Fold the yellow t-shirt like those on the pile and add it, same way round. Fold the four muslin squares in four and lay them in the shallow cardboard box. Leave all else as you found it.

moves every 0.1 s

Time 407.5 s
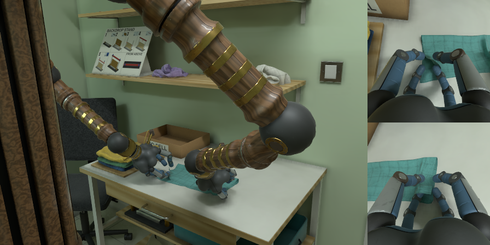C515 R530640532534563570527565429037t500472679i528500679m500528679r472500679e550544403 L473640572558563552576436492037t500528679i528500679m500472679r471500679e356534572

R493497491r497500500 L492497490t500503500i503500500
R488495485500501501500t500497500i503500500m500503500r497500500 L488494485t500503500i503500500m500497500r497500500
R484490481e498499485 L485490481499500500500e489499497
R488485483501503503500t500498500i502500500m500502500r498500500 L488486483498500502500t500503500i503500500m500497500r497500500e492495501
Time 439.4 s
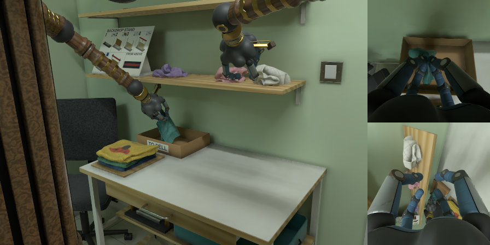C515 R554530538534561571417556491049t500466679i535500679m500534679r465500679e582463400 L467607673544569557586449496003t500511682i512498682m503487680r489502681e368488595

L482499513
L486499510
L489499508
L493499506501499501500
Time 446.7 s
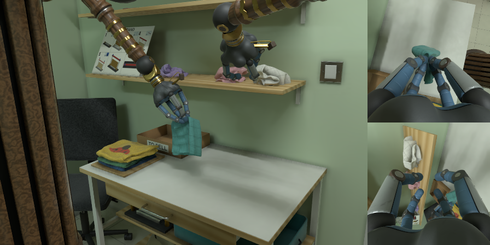C515 R554530538534561571417556492049t500466679i535500679m500534679r465500679e582463400 L495584576554580474518459411002t500509681i512497682m503487680r489501680e393445594

L497490496500512503500t500475484i465503475m497532478r532499477e509494497
L498491496500511502500t500481489i473503483m497523486r524499485
L498493498500508502500t500483491i477503486m497520488r521499488
L498495499500505501500
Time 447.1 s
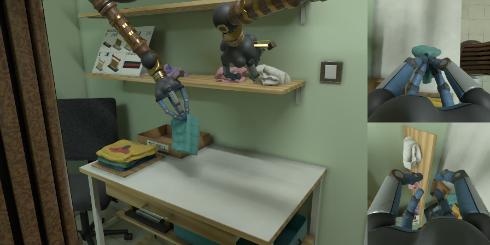C515 R554530538534561571417556492049t500466679i535500679m500534679r465500679e582463400 L494581574546582466505459409003t500509681i512497682m503487680r489501681e396441593

L498498498500503500500t500483490i476503486e501505501
L499499499500501500500e500505501
Le503503500
hold
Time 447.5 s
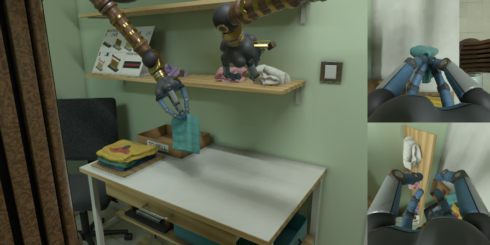C515 R554530538534561571417556491049t500466679i535500679m500534679r465500679e582463400 L494580574545582465503459409003t500509681i512497682m503487680r489501681e396441593

hold
hold
hold
hold
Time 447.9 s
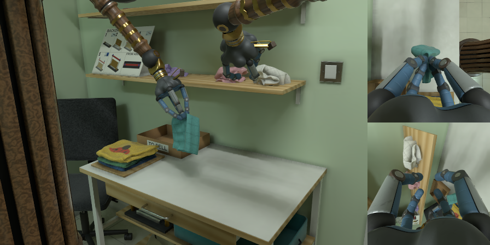C515 R554530538534561571417556492049t500466679i535500679m500534679r465500679e582463400 L494580574545582465503459409003t500509681i512497682m503487680r489501681e396441593

hold
hold
hold
hold
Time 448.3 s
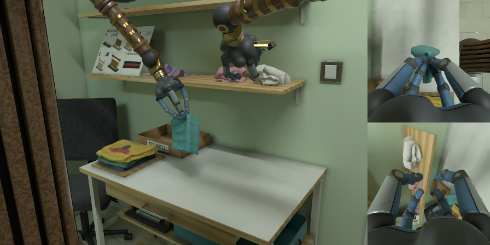C515 R554530538534561571417556492049t500466679i535500679m500534679r465500679e582463400 L494580574545582465503459409003t500509681i512497682m503487680r489501681e396441593

hold
hold
hold
hold
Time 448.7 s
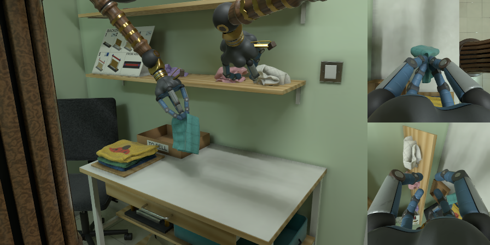C515 R554530538534561571417556492049t500466679i535500679m500534679r465500679e582463400 L494580574545582465503459409003t500509681i512497682m503487680r489501681e396441593

hold
hold
hold
hold
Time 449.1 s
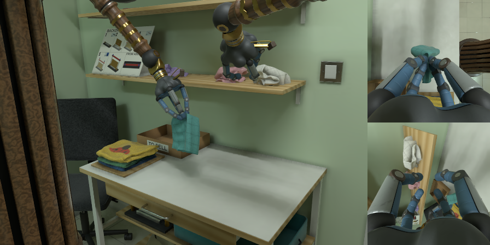C515 R554530538534561571417556491049t500466679i535500679m500534679r465500679e582463400 L494580574545582465503459409003t500509681i512497682m503487680r489501681e396441593

hold
hold
hold
hold
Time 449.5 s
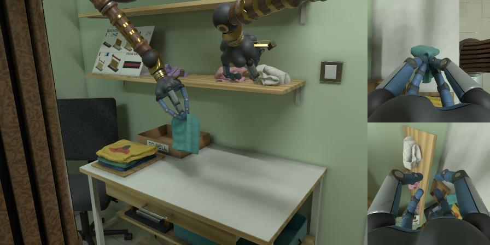C515 R554530538534561571417556492049t500466679i535500679m500534679r465500679e582463400 L494580574545582465503459409003t500509681i512497682m503487680r489501681e396441593

hold
hold
L498498499500497500500
L498497499500494501500e499500500
L499496498500490502500
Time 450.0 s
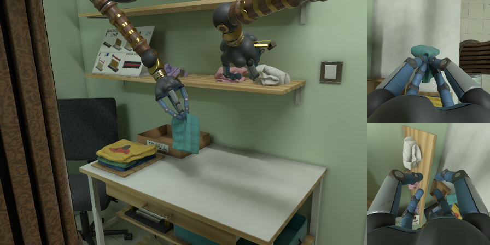C515 R554530538534561571417556491049t500466679i535500679m500534679r465500679e582463400 L494580574546582467507459409003t500509681i512497682m503487680r489501681e395441593

L499495498500488502500
L499495498500487502500t500482490i474503485m497523487r523499486
L500495498500487502500t500479488i471503482m497526484r526499483
L500495498500486501500t500477486i467503479m497529481r530499480
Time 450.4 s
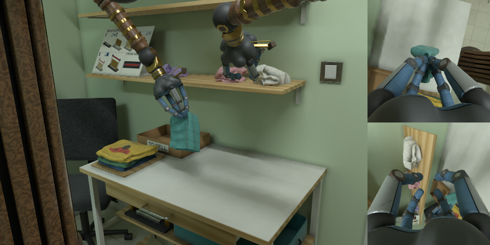C515 R554530538534561571417556492049t500466679i535500679m500534679r465500679e582463400 L495578574549584476526460412003t500509681i512497682m502487681r489501681e398434591

L499495498500486502500t500474484i464503475m498532478r533499477
L499495498500487502500t500472482i461503472m498535475r536499474
L500495498500487502500t500470480i458503469m498538472r539499471
L500495498500487502500
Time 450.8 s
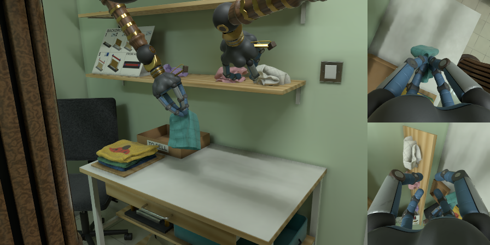C515 R554530538534561571417556492049t500466679i535500679m500534679r465500679e582463400 L495576574550585486545460420002t500509681i512497682m503487680r489501681e402428588

L500495497501487502500e512491493
L500495498501486502500
L499495498500486502500t500472482i461503473m498535475r536499474
L499495498500487502500t500476484i466503477m498531479r531499478
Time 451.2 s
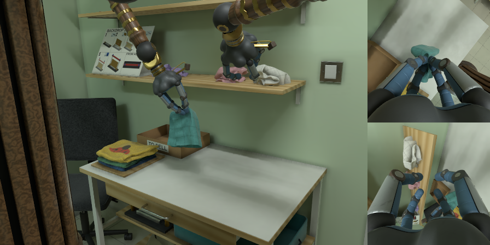C515 R554530538534561571417556492049t500466679i535500679m500534679r465500679e582463400 L496574573550587497562462431002t500509681i511497682m502487680r489501681e406424585

L500496497500487502500t500473482i463503474m498534476r534499475
L501495497500486502500t500471480i460503470m498537473r537499472e511496494
L500495497500486502500t500470480i458503469m498538472r539499471e506499498
L500495498500487501500t500470479e503502500
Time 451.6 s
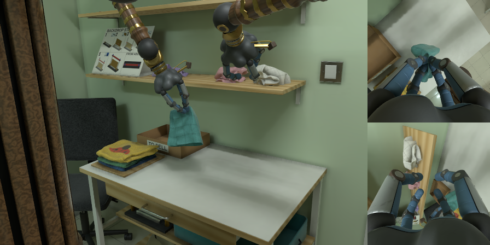C515 R555530538534561571417556492049t500466679i535500679m500534679r465500679e582463400 L496572572546588507576464446002t500509681i511497682m502487680r489501681e410422583

L500495498500487501500e502505501
L500496498499486501500t500472482i462503473m498535475r536499474e500507503
L501495497499486501500t500475485i466503478m498531480r531499479e498509505
L501495497500487501500t500481489i474503484m498523486r524499485e497511506
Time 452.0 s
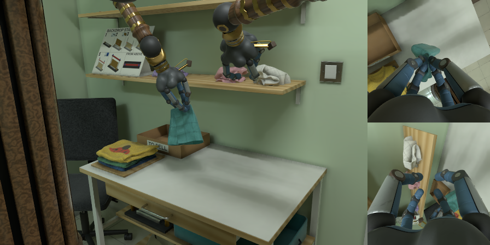C515 R554530538534561571417556491049t500466679i535500679m500534679r465500679e582463400 L497571572542589515587465464003t500510682i511497682m502487680r489501681e409424584

L501496497500487501500t500482490i477503486m498521488r521499487e498514506
L502496497500487500500i476503486e498516507
L502495497500487500500e497518508
L501495497500486501500e497520508
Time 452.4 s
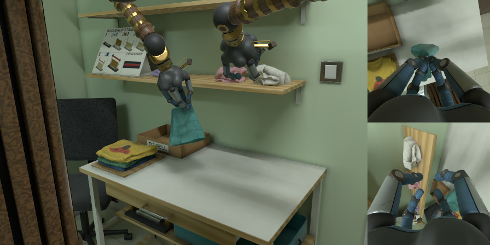C515 R554530538534561571417556492049t500466679i535500679m500534679r465500679e582463400 L498569571538590523592466483003t500510682i511497682m502487681r489502681e407431587

L501496497499486501500e498522507
L502496497499487501500e500523506
L502495498500487501500e499524507
L501495498500486500500e500525506
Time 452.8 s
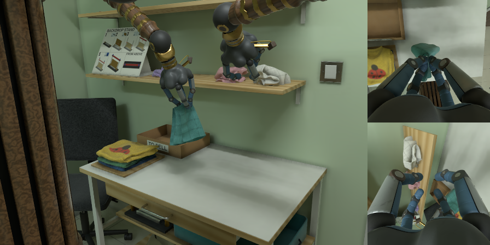C515 R554530538534561571417556492049t500466679i535500679m500534679r465500679e582463400 L499567570530591529595468503003t500510682i511497682m502487681r489502681e405440590

L501495498500486500500e507516501
L501495497500487501500e513507497
L502495497500487501500t500481489i474503485m498523487r524498486
L501495498500486501500t500482489i476503486m498521487r522498487
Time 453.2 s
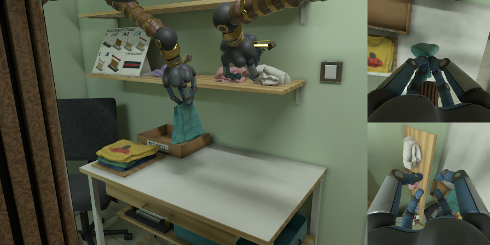C515 R554530538534561571417556492049t500466679i535500679m500534679r465500679e582463400 L500565570523591534592469523003t500510682i511497682m502487681r489502681e409444590

L501495498500486500500
L501495499499487500500t500479488i472503484m498525485r526498484
L500495500499487501500t500477486i469503481m498528482r529498481
L501495499500486501500t500478487i471503482m498526484r527498483
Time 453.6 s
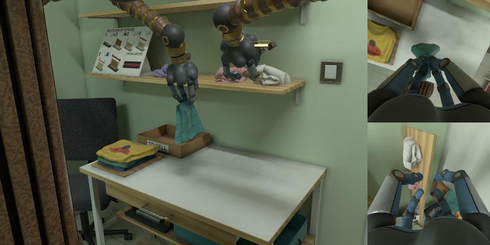C515 R554530538534561571417556492049t500466679i535500679m500534679r465500679e582463400 L501563570514592537586470542003t500510682i511497682m502487681r489501681e413445589

L502495499500486500500t500482490i476503486m498521488r522499487
L502494500500487500500t500479488i473503483m498524485r526499484e512502495
L501494500500487501500t500477486i469503480m498528482r529498481e512501495
L501494500499486500500t500481490i476503487m498521488r522498487e510503496
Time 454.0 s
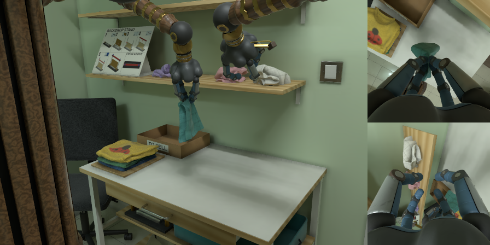C515 R554530538534561571417556492049t500466679i535500679m500534679r465500679e582463400 L502561569506592539575470559003t500510682i511497682m502487681r489502681e418446587

L501495500499486500500e510504496
L502495501500487501500t500480488i475503484m498523486r524498485e512504495
L502494501500487501500t500481489i476503486m499521487r522498486e510504496
L501494501500488500500e508505497
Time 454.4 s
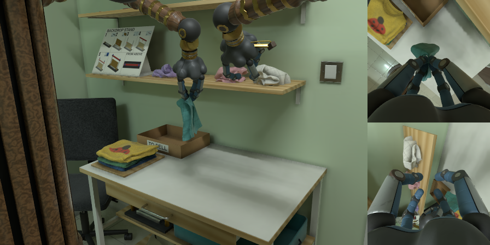C515 R554530538534561571417556492049t500466679i535500679m500534679r465500679e582463400 L503559570497592538561472574003t500510682i511497682m501487681r489502681e422447586

L500496500500490500500r522498487e507503497
L500497500499492500500
L500497500499495500500
L499498500500497500500
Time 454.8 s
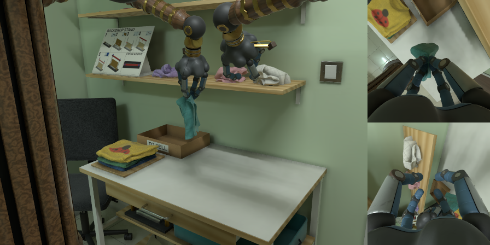C515 R554530538534561571417556492049t500466679i535500679m500534679r465500679e582463400 L504558570492593536551472581004t500510682i511497682m501487681r489502681e424447585

hold
hold
L498499500
hold
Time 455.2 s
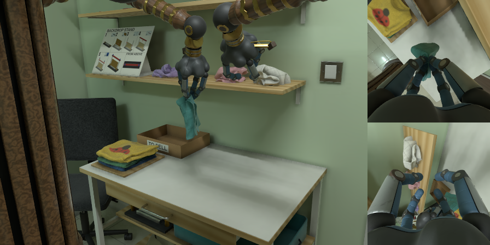C515 R554530538534561571417556492049t500466679i535500679m500534679r465500679e582463400 L504558570492593537550472582004t500510682i511497682m501487681r489502681e424447585

L497499500
L497499500
hold
L498499500
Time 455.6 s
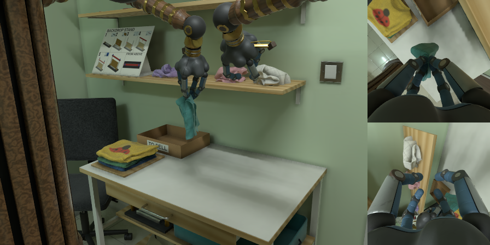C515 R554530538534561571417556492049t500466679i535500679m500534679r465500679e582463400 L503558570492593537550472582004t500510682i511497682m501487681r489502681e424447585

hold
hold
hold
hold
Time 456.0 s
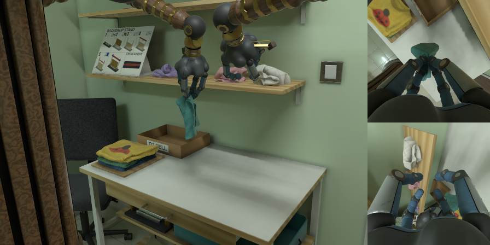C515 R554530538534561571417556492049t500466679i535500679m500534679r465500679e582463400 L503558570492593537551472582004t500510682i511497682m501487681r489502681e424447585

hold
R496505497500499500500
R493512493502497499500
R489519490503496498500
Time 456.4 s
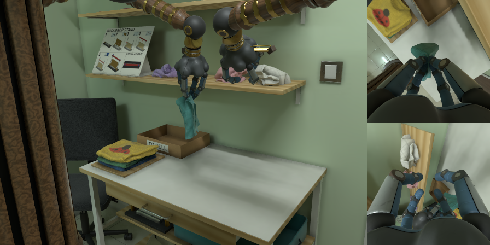C515 R553534536532560573418557490049t500466679i535500679m500534679r465500679e582466398 L503558570492593537550472582004t500510682i511497682m501487681r489502681e424447585

R486525488504495499500
R485527488504494499500
R485527489504494498500
R485527490504494498500
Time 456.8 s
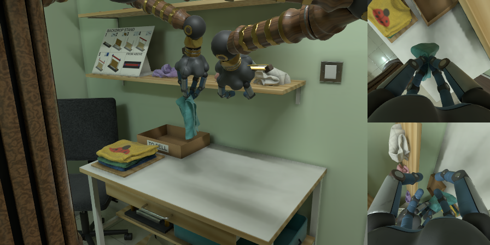C515 R547546531527554580420559487049t500466679i535500679m500534679r465500679e579480389 L503558570492593537551472582004t500510682i511497682m501487681r489502681e424447585

R484527491505494498500
R484527491505494499500
R484526491504493499500
R484526492504493499500
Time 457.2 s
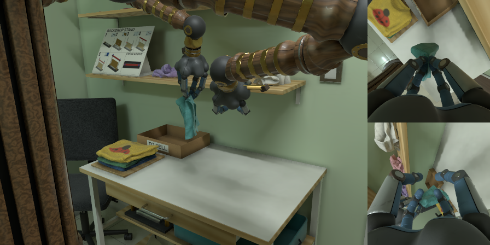C515 R540558527520548585423562483049t500466679i535500679m500534679r465500679e573495379 L503558570492593537550472582004t500510682i511497682m501487681r489502681e424447585

R485526494504494499500
R484526495504494499500
R482526496505494499500
R482526497505494500500
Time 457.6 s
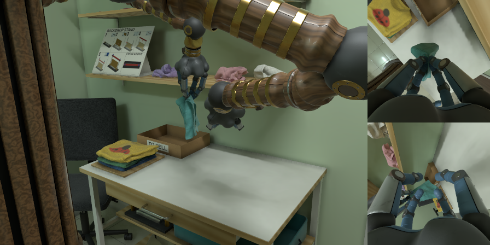C515 R533570526513541590426564481049t500466679i535500679m500534679r465500679e565509371 L503558570492593537551472582004t500510682i511497682m501487681r489502681e424447585

R481525498505494500500
R480525499505494499500
R480525501504493499500
R481523501504494500500
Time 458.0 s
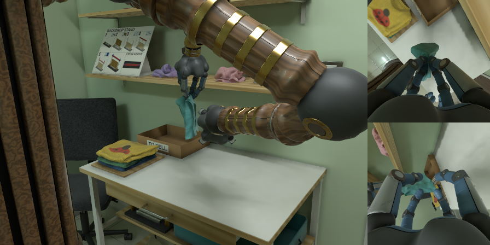C515 R525581526504535594428566478049t500466679i535500679m500534679r465500679e554523366 L503558570492593537550472582004t500510682i511497682m501487681r489502681e424447585

R484520501503495500500
R487514501502496500500
R491509501502497500500
R495504501
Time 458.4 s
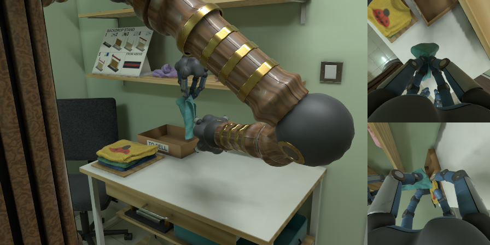C515 R520587526499531595429567477049t500466679i535500679m500534679r465500679e546532363 L503558570492593537550472582004t500510682i511497682m501487681r489502681e424447585

R498501500
hold
hold
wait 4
R499499499
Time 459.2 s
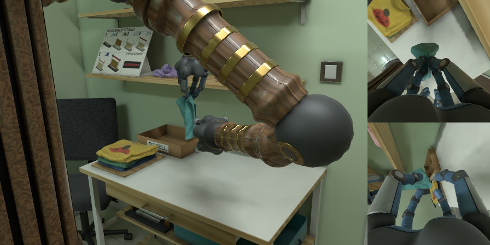C515 R520587526499531595429567477049t500466679i535500679m500534679r465500679e545533363 L503558570492593537551472582004t500510682i511497682m501487681r489502681e424447585

hold
hold
hold
R494499504i499500500r501500500
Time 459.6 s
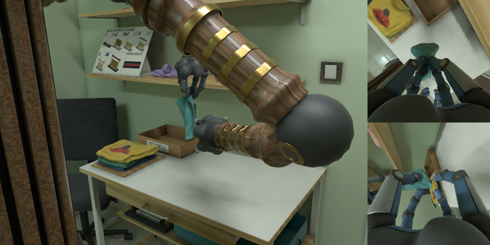C515 R520587526499531595429567477049t500466679i535500679m500534679r465500679e545532363 L503558570492593537551472582004t500510682i511497682m501487681r489502681e424447585

R489499509t500502500
R485500515i498500500m500498500r502500500
R483501519t500502500i497500500m500497500r503500500
R483501521t500503499i496500499m500496499r505500499
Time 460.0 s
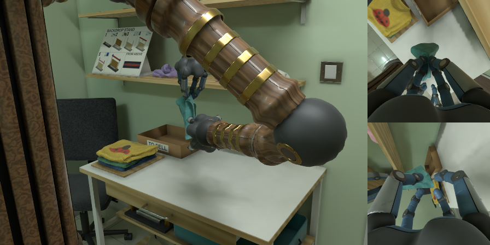C515 R513588533499531595429567477045t500468679i532500679m500532679r468500679e547536371 L503558570492593537551472582004t500510682i511497682m501487681r489502681e424447585

R485502521t500507497i491500496m500492496r509500496e500514524
R488502520t500502499i499500499m500499499r502500499e498514523
R489502520t500502499i496500499m500497499r503500499e500511524
R492504521t500504498i494500498m500494498r506500498e501509525
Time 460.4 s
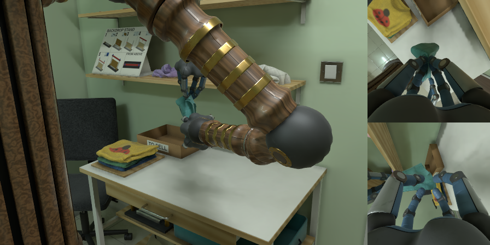C515 R509589543499531595429567477036t500472677i527500677m500528677r473500677e547541381 L503558570492593537551472582004t500510682i511497682m501487681r489502681e424447585

R495505521t500506497i491500496m500491496r509500496e500509524
R497506520t500497502i504500502m500503502r496500502e500508522
R499505518e500506520
R500504513m500507504e500504516
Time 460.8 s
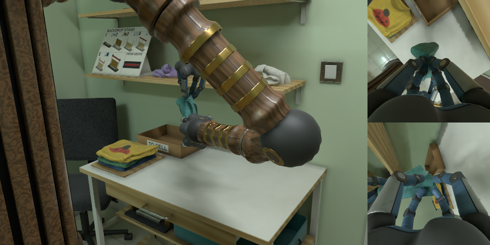C515 R508592552499531595429567477037t500471678i528500678m500528678r472500678e546545390 L503558570492593537551472582004t500510682i511497682m501487681r489502681e424447585

R501502509e500503511
R499501504e500502507
Re501501504
hold
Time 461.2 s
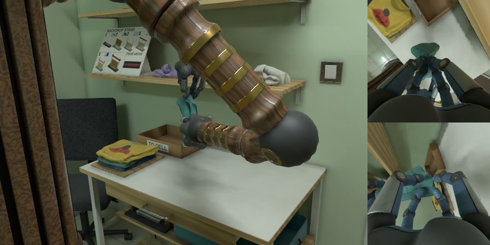C515 R508593553499531595429567477039t500470679i529500678m500530679r471500679e546545392 L503558570492593537551472582004t500510682i511497682m501487681r489502681e424447585

hold
hold
R499499500
hold
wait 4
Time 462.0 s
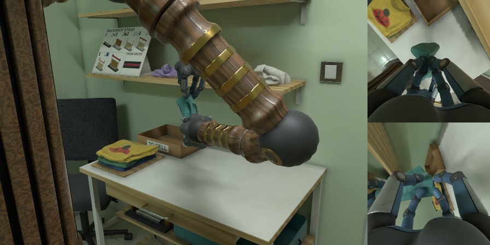C515 R509593553499531595429567477039t500470679i529500678m500530679r471500679e546545392 L503558570492593537551472582004t500510682i511497682m501487681r489502681e424447585

R499499501t500501500i499500500m500499500r501500500
R499500502501501499500t500505498i494500498m500494498r506500498
R499501502t500502500i499500500m500498500r501500500
R499500503t500502499i498500499m500497499r502500499
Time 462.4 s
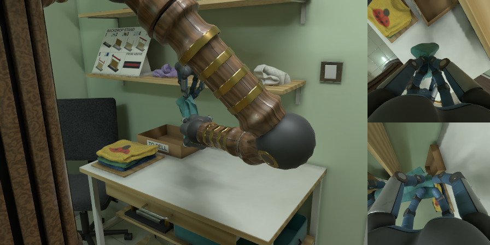C515 R509593554500530595430568478033t500473678i527500678m500527678r474500678e545547392 L503558570492593537551472582004t500510682i511497682m501487681r489502681e424448585

R499500503t500508496i488500494m500487494r512500494
R498500503t500518491i475500486m500475486r525500486
R498500502t500520488i472500482m500472482r529500482
Rt500513492i481500488m500481488r519500488
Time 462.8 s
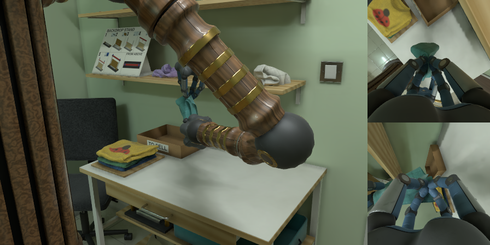C515 R509593555500530595430568478002t500488671i510499669m500510669r491499669e545547394 L503558570492593537551472582004t500510682i511497682m501487681r489502681e424447585

R498499500t500509495i486501492m500486491r514501492
Rm500486492
hold
Rt500510494i486501491m500485490r515501490
Rt500510494i485501491m500484490
hold
Rt500510494r516501490
Rt500511494i484501490m500483489
hold
Rt500512493r517501489
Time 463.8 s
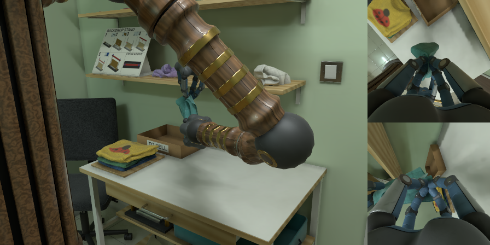C515 R509593556500530595430568478002t500488673i509499671m500510672r491499671e545547394 L503558570492593537551472582004t500510682i511497682m501487681r489502681e424447585

Ri483501489m500482488
Rr518501488
Rt500512492
Rt500513492i482501488m500481487
hold
R499498497
R499497493500499500500r519501488
R499496489
R499495487
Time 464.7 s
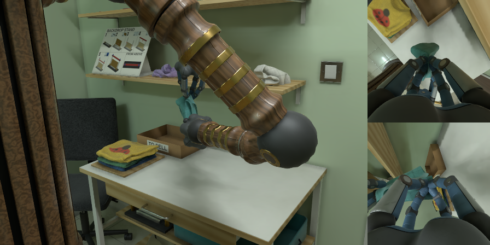C515 R509592553499530595430568478002t500488674i509499672m500510672r491499672e546546391 L503558570492593537551472582004t500510682i511497682m501487681r489502681e424447585

R499495487m500480487r519501487
R498496490t500495505i508501507m500507507r493501507
R498498496499500500500
Rt500498504i505501506m500504505r495501505
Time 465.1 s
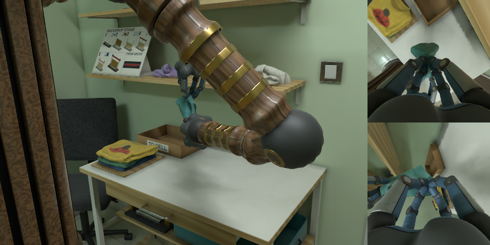C515 R509591549499531595430567477010t500484678i514500677m500514677r487500677e547544388 L503558570492593537551472582004t500510682i511497682m501487681r489502681e424447585

R499500501t500503501i499500502m500498501r502500501
Rt500505500i496500500m500495500r504500500
Rt500506500i495500500m500495500r504500500
Rt500505500i495500500m500495500r505500500
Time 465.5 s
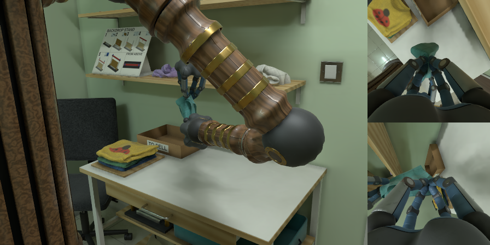C515 R509591549499531595430567477005t500488679i513500679m500513679r487500679e547544388 L503558570492593537550472582004t500510682i511497682m501487681r489502681e424448585

Rt500506500i494500500m500494500r505500500
Rt500507499i493500499m500492500r507500499
Rt500509499i491500500m500490499r509500500
Rt500509499i489500499m500490498r510500499
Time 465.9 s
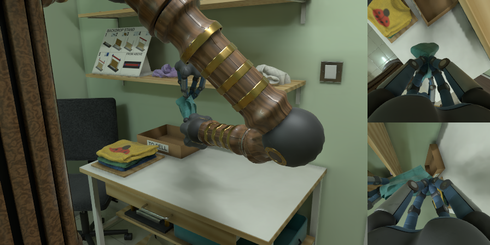C515 R509591549499531595430567477002t500490682i512500683m500511683r488500682e547544388 L503558570492593537551472582004t500510682i511497682m501487681r489502681e424447585

Rt500514494i484500492m500483493r516500492
Rt500523486i469500482m500467482r530499482
Rt500532480i456499471m500454470r543499471
Rt500533479i455499469m500453468r545499469
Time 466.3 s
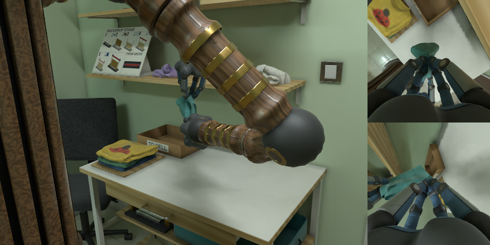C515 R509591549499531595430567477000t500491683i510500683m500509683r490500683e547544388 L503558570492593537551472582004t500510682i511497682m501487681r489502681e424447585

Rt500533479
Ri455500468
Rt500505497i495501497m501495498r504501497
Rt500502496i497501496m501498496r503501496
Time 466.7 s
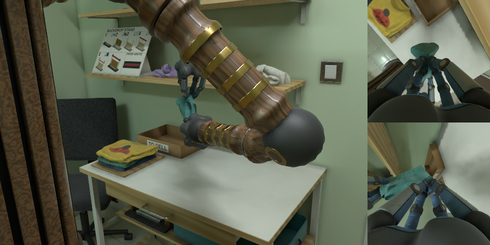C515 R509591549499531595430567477000t500490683i511500684m500510684r489500684e547544388 L503558570492593537551472582004t500510682i511497682m501487681r489502681e424447585

Ri497501495r503501495
Rt500525486i466500480m500466479r533500480
Rt500533481i455500471m500454470r544500471
Ri456500471
